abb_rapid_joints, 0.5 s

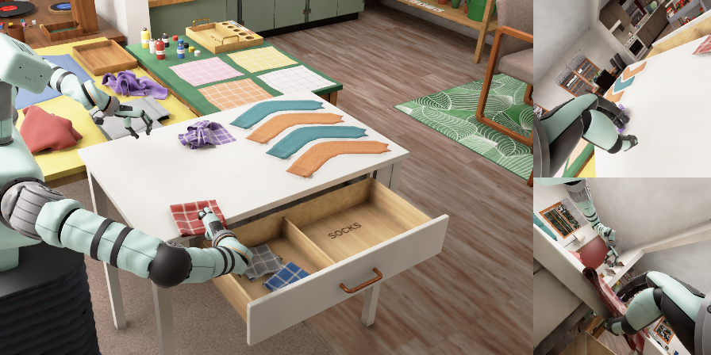R joints 66 69 -83 85 -1 64 33, 521 -169 853, 11 76 -64, 9 64 77, 39, tips 13 13 104, 18 65 105, 4 66 105. L joints 80 93 -71 136 59 -57 87, 512 228 961, 25 -7 -96, -93 24 -26, 23, tips 13 -22 105, 18 -57 105, 3 -57 105. Torso joints 189. Base. Camera -34 -1321 1853, 46 70 -55, 84 -54 2
T_ROB_R: MoveAbsJ [65.5,68.9,-83.0,85.4,-0.8,64.0,33.3], vmax, fine, tool0;
T_ROB_R: g_MoveTo 39.1;
T_ROB_R: Set_thumb [12.7,13.3,104.4];
T_ROB_R: Set_index [17.7,64.5,105.2];
T_ROB_R: Set_middle [3.9,65.6,105.3];
T_ROB_L: MoveAbsJ [80.3,92.9,-70.5,135.7,58.7,-57.3,86.8], vmax, fine, tool0;
T_ROB_L: g_MoveTo 22.5;
T_ROB_L: Set_thumb [12.7,-21.7,104.7];
T_ROB_L: Set_index [17.6,-56.8,105.0];
T_ROB_L: Set_middle [3.3,-56.9,105.3];
Set_torso [188.6];
Set_base [0.0,0.0,0.0];

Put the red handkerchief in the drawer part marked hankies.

T_ROB_R: MoveAbsJ [65.5,69.7,-83.0,85.3,-1.2,64.9,33.3], vmax, fine, tool0;
T_ROB_R: g_MoveTo 23.2;
T_ROB_R: Set_thumb [12.8,20.6,104.4];
T_ROB_R: Set_index [17.7,54.9,105.2];
T_ROB_R: Set_middle [3.0,56.0,105.3];
T_ROB_L: g_MoveTo 22.4;
T_ROB_L: Set_thumb [12.7,-21.8,104.7];
T_ROB_L: Set_middle [3.4,-57.6,104.8];
Set_base [0.0,-0.1,0.0];
